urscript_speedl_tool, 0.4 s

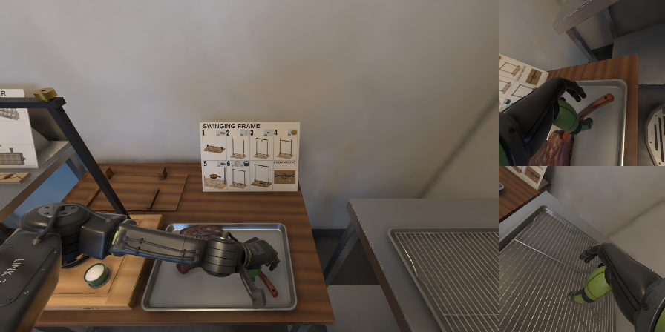R 576 405 74, 0 100 0, 9 0 100, 75, tips 15 2 124, 24 92 125, 6 92 126, -10 41 66, -22 39 59. L 32 606 253, 0 100 0, -79 -1 -61, 45, tips 15 -17 124, 24 -77 125, 7 -77 125, -10 -40 66, -22 -39 60. Base. Head 0 41. Camera 1436, 0 65 76, 100 0 0

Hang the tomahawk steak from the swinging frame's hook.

speedl(in_tool([0.001, 0.000, 0.000, 0.00, 0.00, 0.00]), a=5) # right
rq_move(55) # right
set_thumb([0.000, 0.000, 0.000]) # right
set_index([0.000, 0.000, 0.000]) # right
set_middle([0.000, 0.000, 0.000]) # right
set_ring([0.000, 0.000, 0.000]) # right
set_little([0.000, 0.000, 0.000]) # right
speedl(in_tool([-0.001, -0.004, 0.063, 0.02, -0.01, -0.02]), a=5) # left
rq_move(136) # left
set_thumb([0.000, 0.000, 0.000]) # left
set_index([0.000, 0.000, 0.000]) # left
set_middle([0.000, 0.000, 0.000]) # left
set_ring([0.000, 0.000, 0.000]) # left
set_little([0.000, 0.000, 0.000]) # left
set_base([0.000, 0.000, 0.000])
set_head([0.00, 0.00])
